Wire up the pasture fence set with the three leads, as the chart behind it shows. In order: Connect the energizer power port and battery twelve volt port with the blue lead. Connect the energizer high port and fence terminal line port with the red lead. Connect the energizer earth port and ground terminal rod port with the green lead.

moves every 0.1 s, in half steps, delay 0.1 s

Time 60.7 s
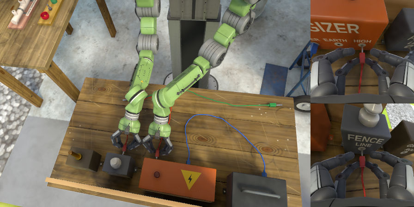C564 R434745312469565431405474518032t518476631i518524631m482514647r482487647e464713431 L471744305483569430402495519032t518524631i518476630m482487648r482514648e537704405

hold
hold
hold
R501498499492498500500 L501498499490500502500
R500498497483496504500 L498498496482500502500
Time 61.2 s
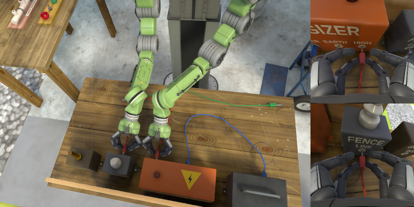C564 R434745311469565431405474518032t518476631i518524631m482514647r482487647e464713431 L471744305482569430402495519032t518524631i518476630m482487648r482514648e536704404

R501498496480496504500 L500500494478498504500
R500498494480496504500 L500498494479498505500
L501500496486500504500
R500498497496498502500
hold
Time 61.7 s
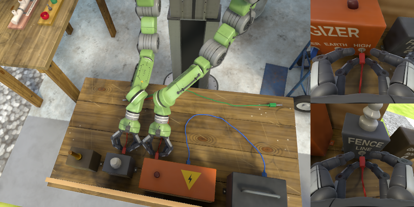C564 R434745310470554422405474519032t518476631i518524631m482514647r482487647e464716435 L471744303481556420402495519032t518524631i518476630m482487648r482514648e538708407

R501498499
Rt500493505i500497500m500506499r500494499 Lt500507505i500503500m500493499r500506499
Rt500491504i500495500m500530499r500469499 Lt500508504i500505500m500469499r500530498
R500500500t500497499i500495500 L501500499t500502499
R500504503i500496500 L503504503t500499496i500503500
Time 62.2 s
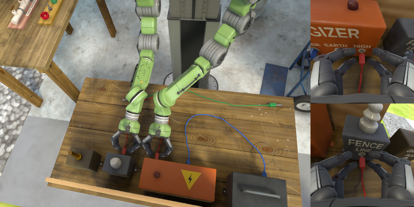C564 R434744309470554421405474518035t518469634i518521631m482529647r482471647e464716435 L471744303481556419402495519035t518530634i518480630m482471648r482529648e538708407

R500504506r500491499 L503504506t500498497i500502500r500509499
R502504507t500501499 L502502507500498500500
R500502506500498500500 L500502506t500500501
R500502503t500501505i500493496m500488498r500513498 L502504504t500499505i500507497m500513498r500487498
R500504503t500491507i500501500m500498497r500502497 L502504504t500509507i500500501m500502497r500498497
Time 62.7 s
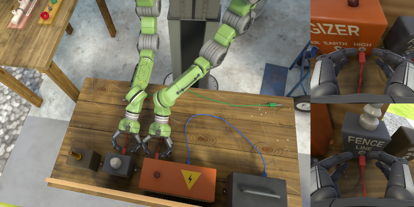C564 R434746310471554421405474517030t518472631i518518630m482543646r482456646e464716436 L471745304482556419402495518030t518528632i518482630m482457647r482543646e538708408

R502504504t500496500i500502501m500495490r500505490 L502504504t500504500i500499501m500505490r500495490
R502504504t500506495i500503502m500494486r500506486 L502504504500498500500t500494495m500506486r500494486
R502502504m500492488r500509488 L502504504m500508488r500492488
R499502504m500491493r500510493 L502502504i500499500m500509494r500491494
R500502503500498500500m500491498r500509498 L502502504m500509498r500491498
